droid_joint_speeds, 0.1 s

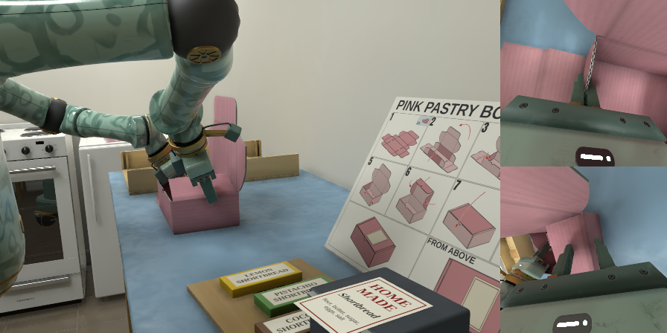R joints 104 29 -117 112 67 -50 132, 498 -34 88, 42 38 -82, -17 -86 -49, 40. L joints 64 42 -78 104 59 -77 77, 552 170 18, 53 -11 -84, -21 -98 -1, 2. Torso joints 336. Base. Camera 122 -868 317, 49 85 -20, 86 -50 -4

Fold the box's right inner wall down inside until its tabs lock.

[0.12, -0.45, -0.12, -0.15, 0.29, -0.62, 0.25, 0.64, 0.00, 0.00, 0.00, -0.01, 0.00, 0.01, -0.01, 1.00, 0.000, 0.000, 0.000, 0.00]
